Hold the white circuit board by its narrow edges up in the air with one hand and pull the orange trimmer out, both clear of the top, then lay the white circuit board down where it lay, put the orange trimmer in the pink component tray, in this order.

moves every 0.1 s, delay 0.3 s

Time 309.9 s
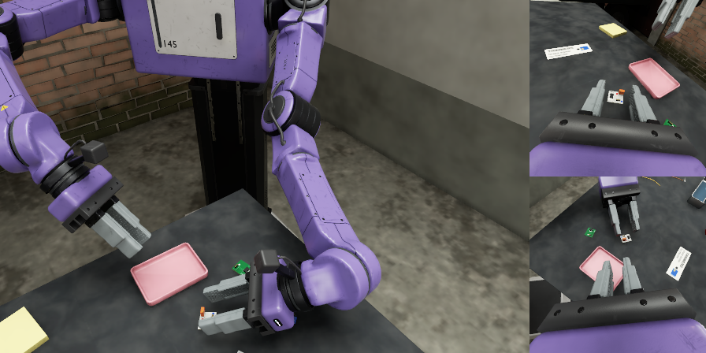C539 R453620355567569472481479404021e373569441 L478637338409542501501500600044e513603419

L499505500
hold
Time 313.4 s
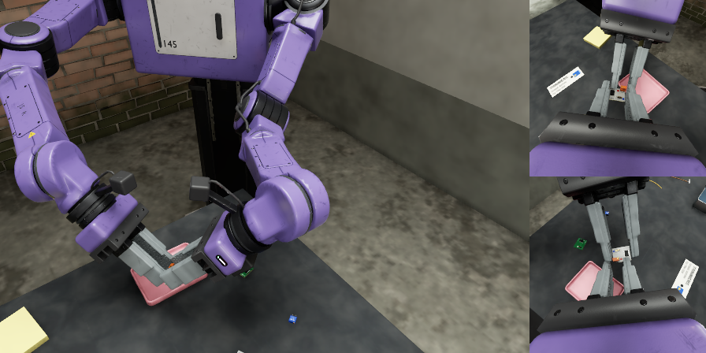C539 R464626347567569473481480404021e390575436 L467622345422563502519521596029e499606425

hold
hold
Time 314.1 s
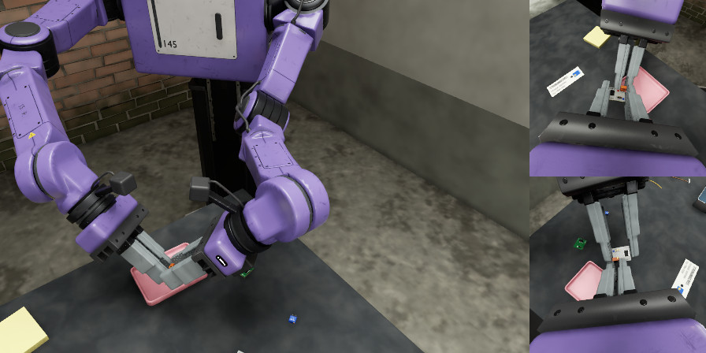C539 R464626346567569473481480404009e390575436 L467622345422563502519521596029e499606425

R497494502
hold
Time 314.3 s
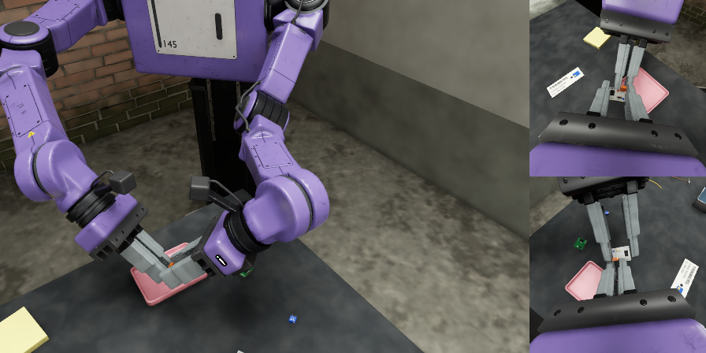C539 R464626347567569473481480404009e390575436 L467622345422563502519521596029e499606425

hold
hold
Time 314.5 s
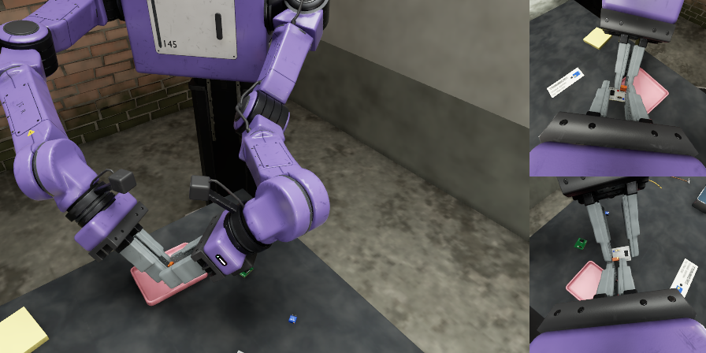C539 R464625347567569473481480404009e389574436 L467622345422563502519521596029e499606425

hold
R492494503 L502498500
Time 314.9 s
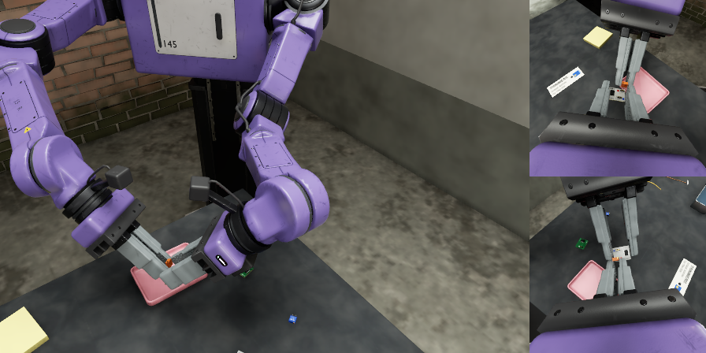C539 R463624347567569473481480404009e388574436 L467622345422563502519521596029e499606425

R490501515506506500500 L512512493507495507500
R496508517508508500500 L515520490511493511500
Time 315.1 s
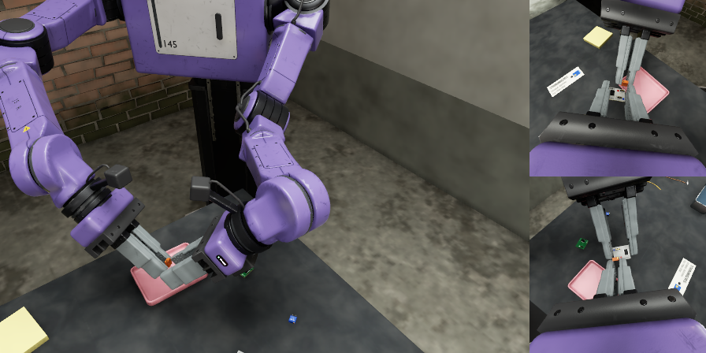C539 R462623347567569473481480404009e388574436 L467622344422563502519521596029e499606425

R499511520510510500500 L518524487512491512500
R499512521510510500500 L519527487513491513500
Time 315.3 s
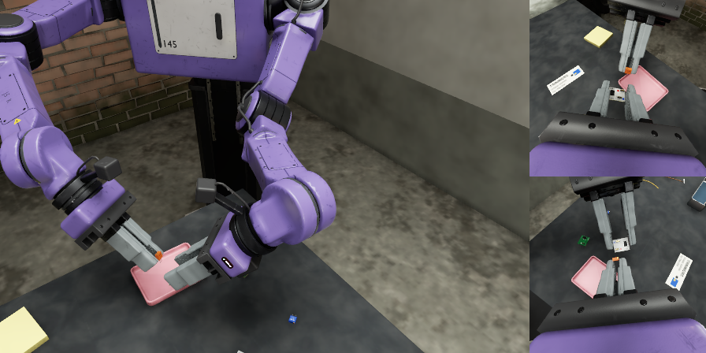C539 R459622350567569472479481404009e383572437 L469623344421561502517519597029e500606424

R498510521510510500500 L517527487513491512500
R498509518509508500500 L513528491509494509500
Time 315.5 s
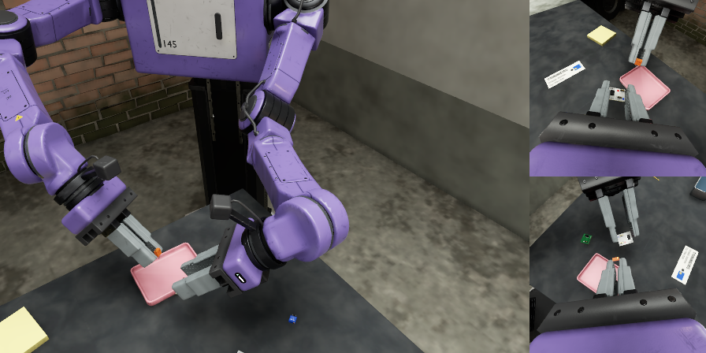C539 R458623352565571472474486404009e380571438 L471626342417555503512513598029e502605423

R498507514507507500500 L507528495505496505500
R499505509505505500500 L503523498
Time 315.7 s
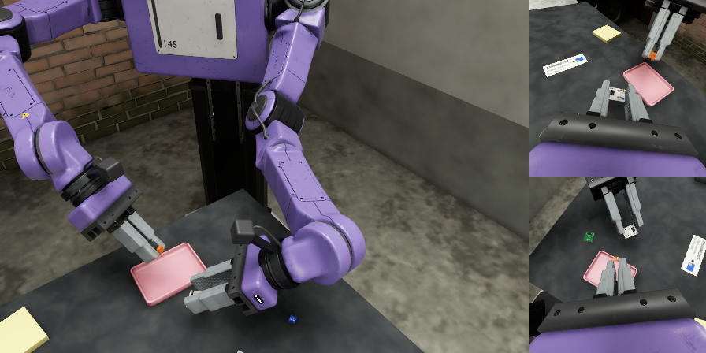C539 R458625356563572472468492406009e377569439 L475631340412548502506506600029e505604421

R499503506 L501516499
L500507500
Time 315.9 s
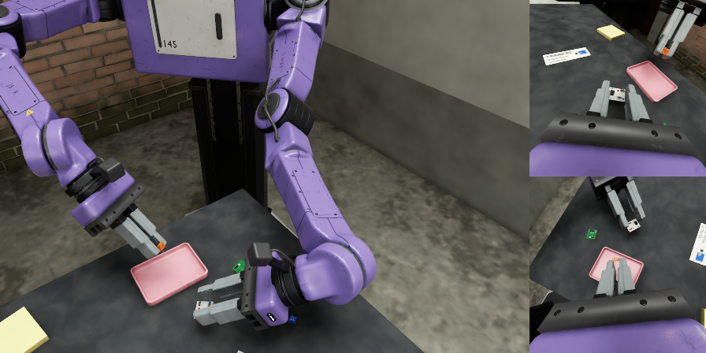C539 R458627359562574473463497407009e375568440 L477636338410543502502501600029e510602419

hold
hold
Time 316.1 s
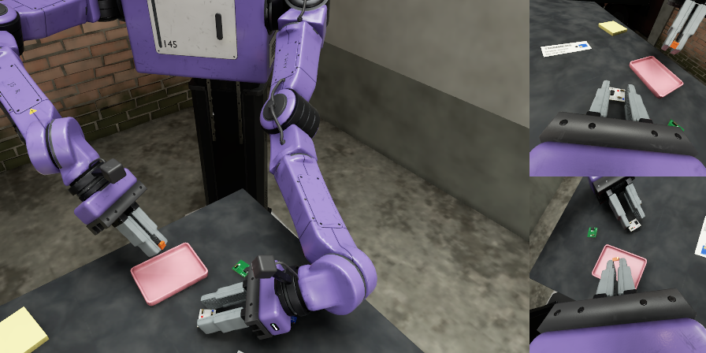C539 R458628361561574473460499408009e374567440 L477640338409542501501500600029e512602419

L500501500500500500515
hold
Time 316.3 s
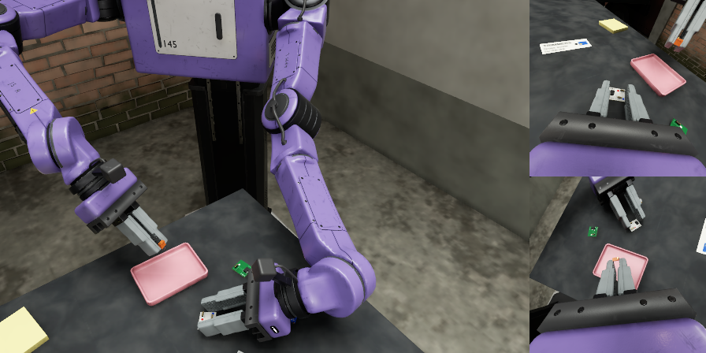C539 R457628361561574473460500408009e374567440 L477641338409542501501500600029e513602419

hold
hold
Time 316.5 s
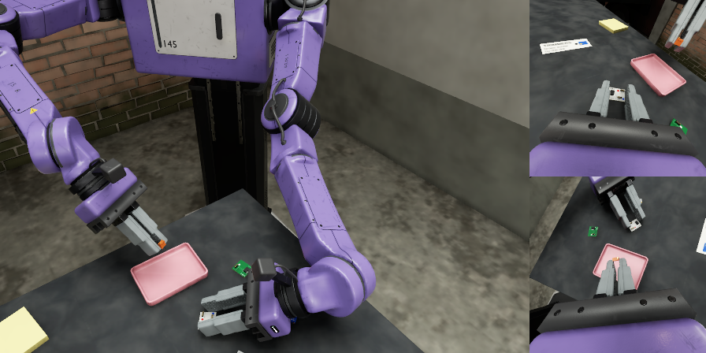C539 R457628361561575473460500408009e374567440 L477641338409542501501500600029e513602419

R500501500 L500499501
R500505500502500503500 L502491501
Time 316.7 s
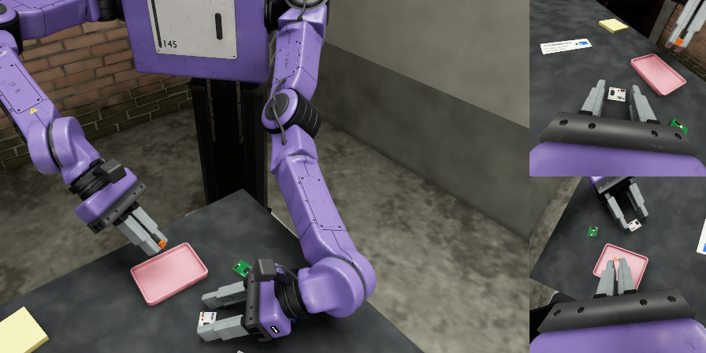C539 R458628361561575473460500408009e374567440 L477641338409542501501500600044e513602419

R501509500503500507500 L506481500500500499500
R502516499506500512500e525488492 L511472499500500494500
R502521499507500516500e534488489 L514467500500501489500
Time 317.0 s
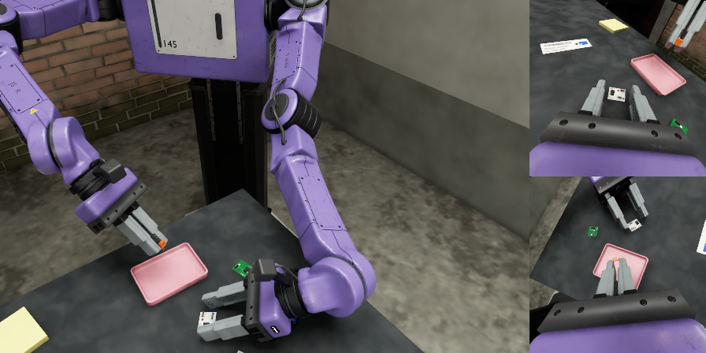C539 R458628361561575473460500408009e374567440 L477641338409542501501500600044e513602419

R502524499509501519500e543492487 L516468500499501484500
R502524499508501520500 L516471500499501482500e493493498
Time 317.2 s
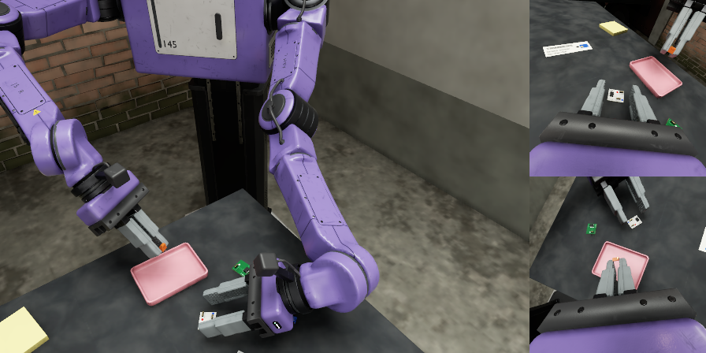C539 R458630361558578475460500408009e376567440 L479637338410543501501500600044e512602419

R501520499507500517500 L513477500499500483500e493492497
R501515499505500513500 L511481500500500486500e494489497
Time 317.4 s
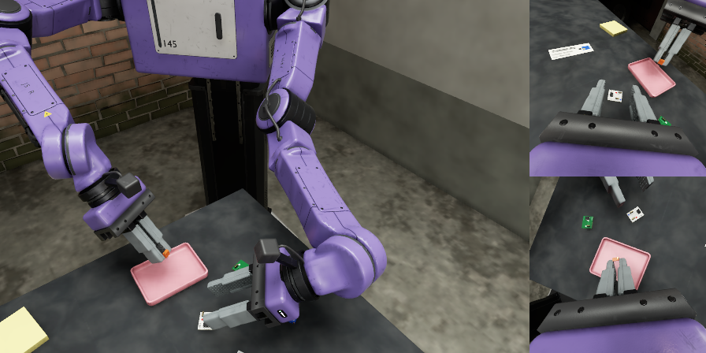C539 R458634361550584479460501408009e381564438 L481632338413550501501500600044e511602419

R500510500504500509500 L508486500500500490500e496490497
R500507500503500506500 L506490500500500492500e497492497
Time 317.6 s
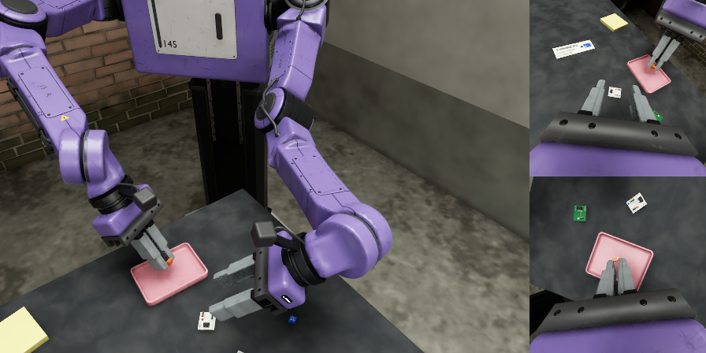C539 R459638361539590483459500409009e389564436 L484627338419559501501500600044e510601419

L504494500
R500501500500500502500
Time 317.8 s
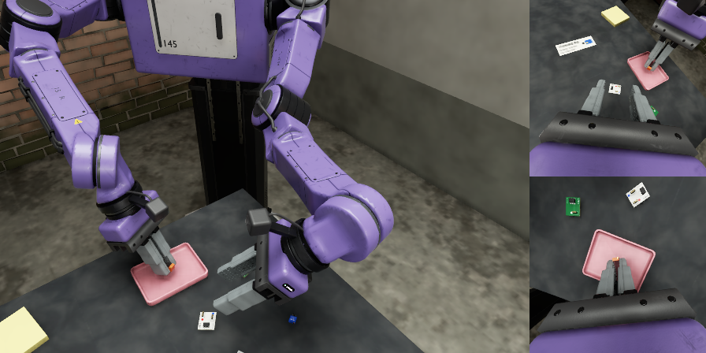C539 R459641361532594486460500409009e395564435 L486624338424566501501500600044e508600419

R500501500
hold
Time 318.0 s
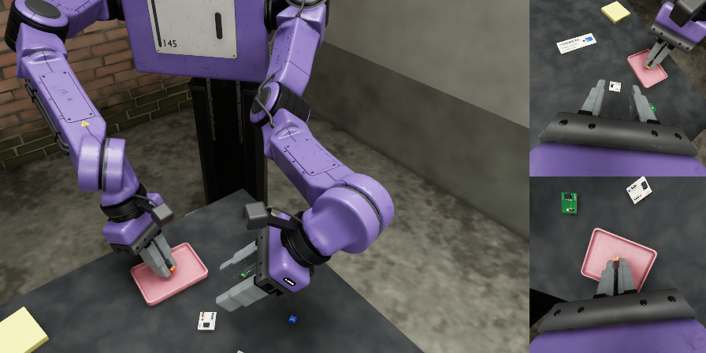C539 R459642361529595488460500408009e398565435 L487622338427569501501500600044e508598418

hold
R500501500500500500517
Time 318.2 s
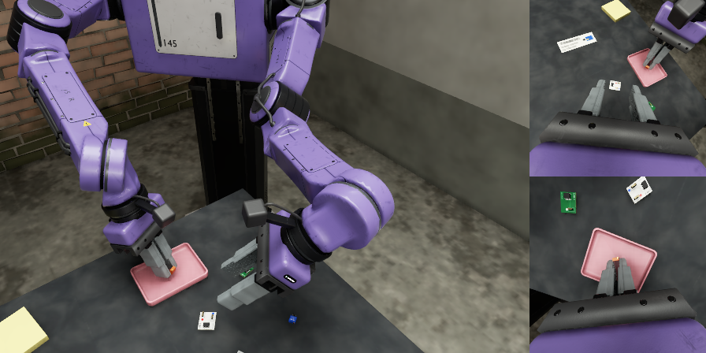C539 R459642361528595487460500409009e399565435 L487622338428569501501500600044e507598418

hold
hold
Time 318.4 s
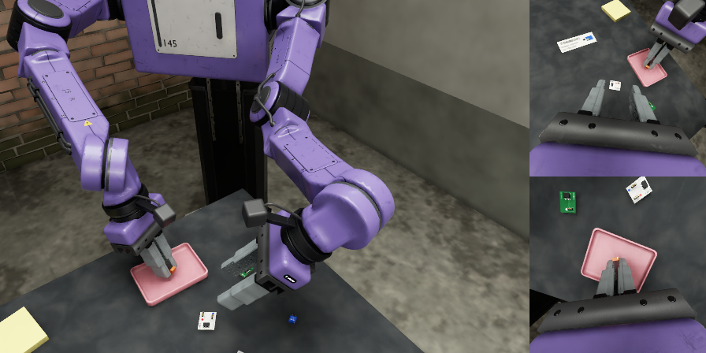C539 R459642361528595487460500409009e399565435 L487622338428569501501500600044e507598418

hold
R500495500
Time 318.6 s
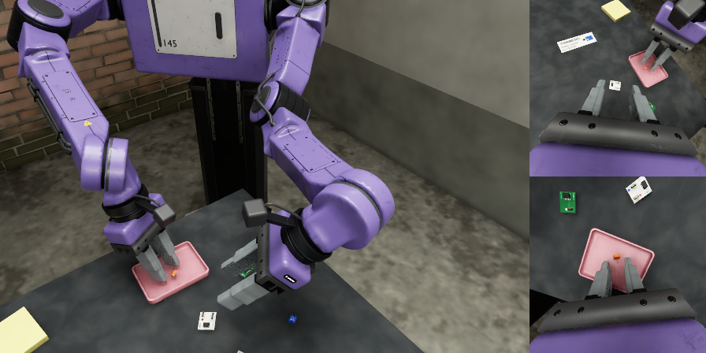C539 R459642361528595487460500409026e399565435 L487622338428569501501500600044e507598418

R500486500
R498477501499500496500
R494473503496500491500
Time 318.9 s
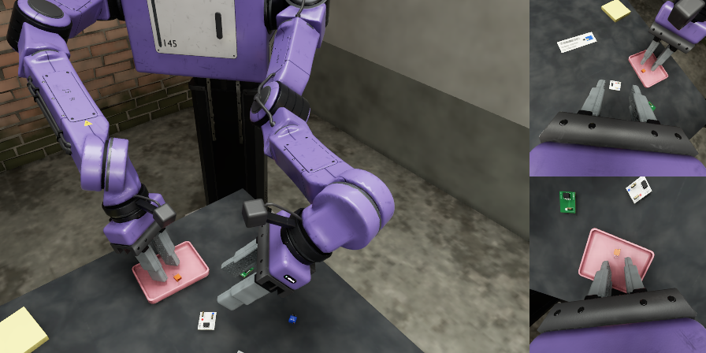C539 R459642361528595487460500409026e399565435 L487622338428569501501500600044e508598418

R489473505493500485500
R487477506492500482500
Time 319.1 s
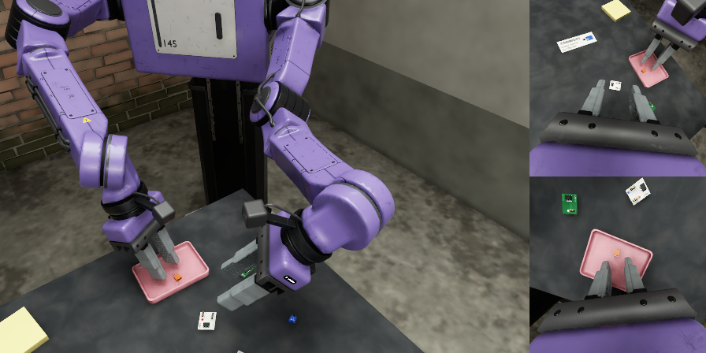C539 R459639360528595487460500409026e399564435 L487622338428569501501500600044e508598418

R487479507492500480500
R487481507492500480500
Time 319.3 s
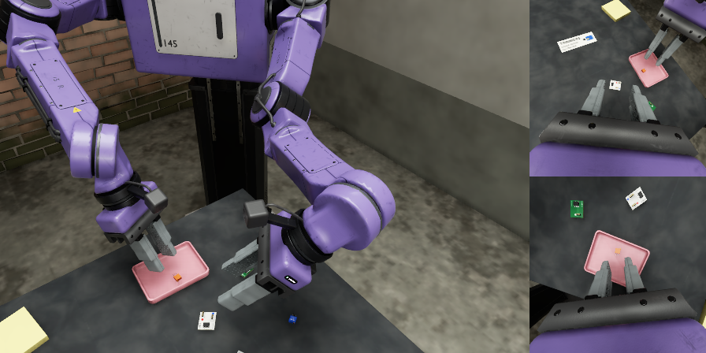C539 R458635361533593485460500409026e395561435 L488622338428569501501500600044e508598418

R488482506492500482500
R489484505493500485500
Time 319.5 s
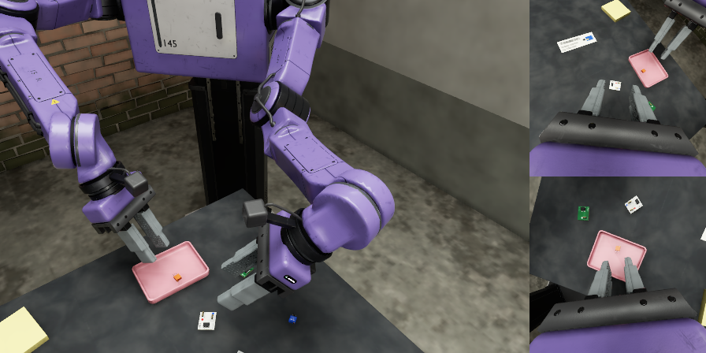C539 R455631362543588480459500409026e385560437 L487622338428569501501500600044e508598418

R491487504494500488500
R494491503496500491500
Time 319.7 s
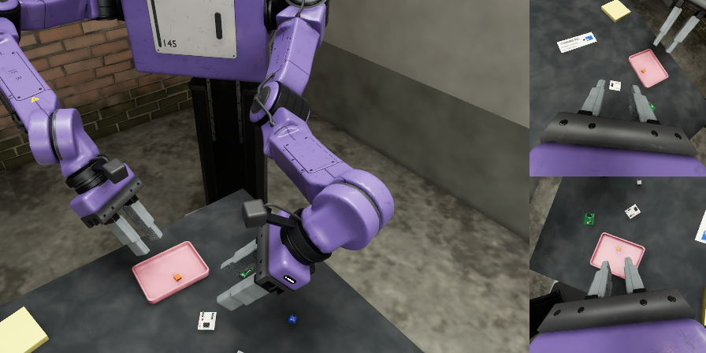C539 R453627363554581476459500409026e376561440 L487622338428569501501500600044e508598418

R496494502497500494500
hold
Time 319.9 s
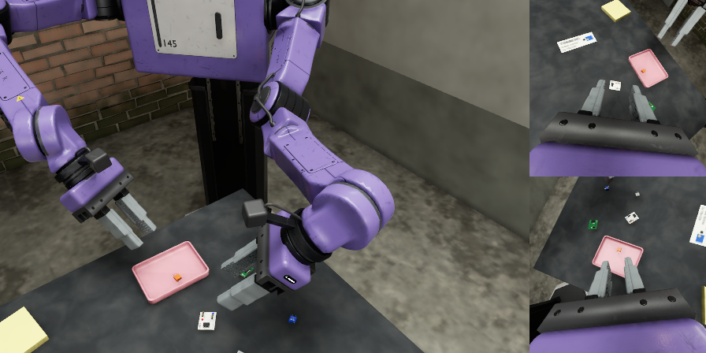C539 R451624364560575473459500409026e369563443 L487622338428569501501500600044e508598418

hold
hold
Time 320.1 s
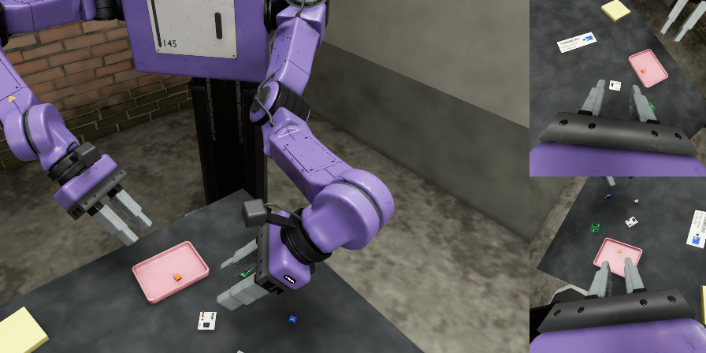C539 R450623364564571471459500409026e365564445 L487622338428569501501500600044e508598418

hold
hold
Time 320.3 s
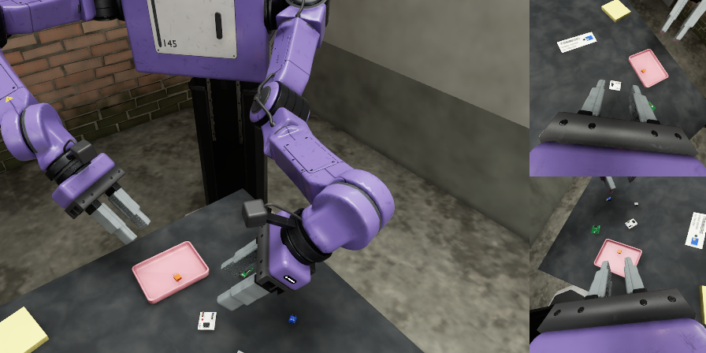C539 R449623365565570470459499409026e364565446 L487622338428569501501500600044e508598418

hold
hold
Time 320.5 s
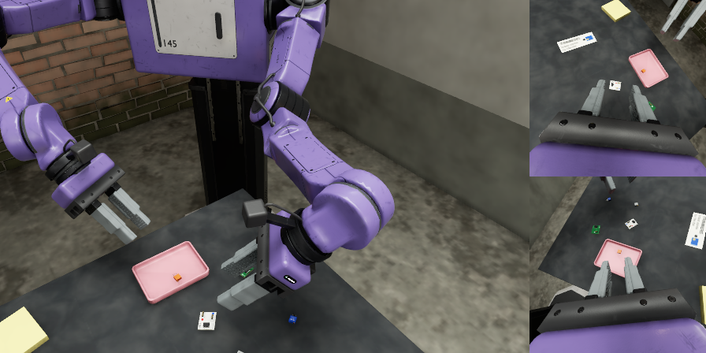C539 R449623365565570470459499409026e364565446 L487622338428569501501500600044e508598418

hold
hold
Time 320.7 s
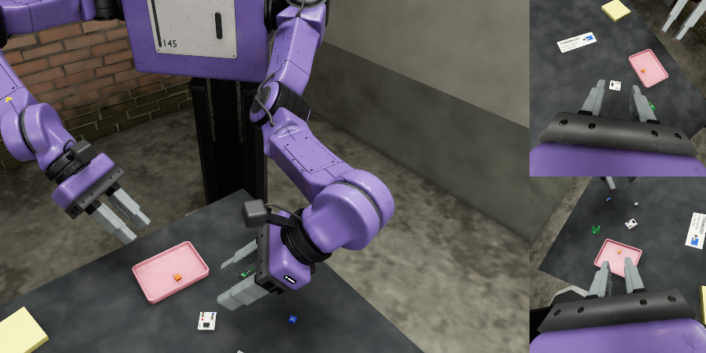C539 R449623365565570470459499409026e364565446 L487622338428569501501500600044e508598418

hold
hold
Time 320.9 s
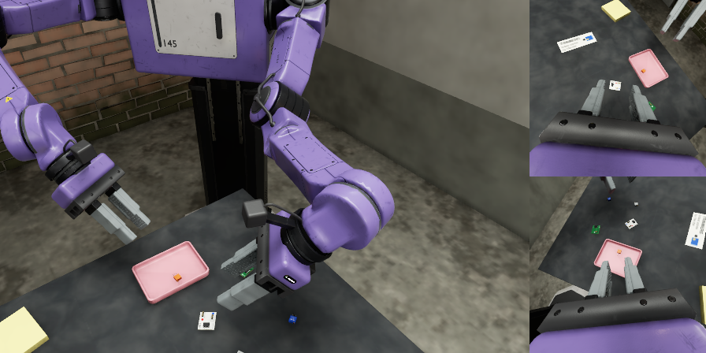C539 R449623365565570470459500409026e364565446 L487622338428569501501500600044e507598418

hold
hold
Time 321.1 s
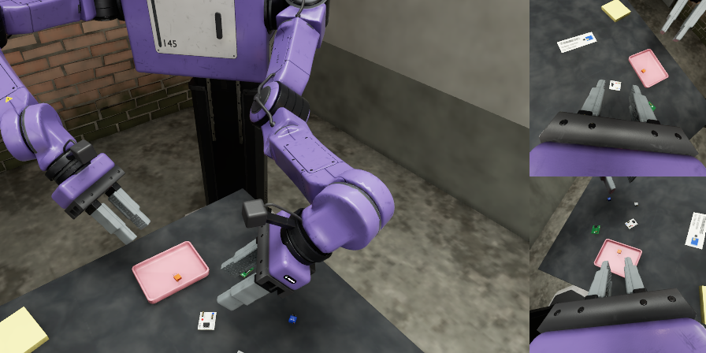C539 R449623365565570470459500409026e364565446 L487622338428569501501500600044e507598418

done
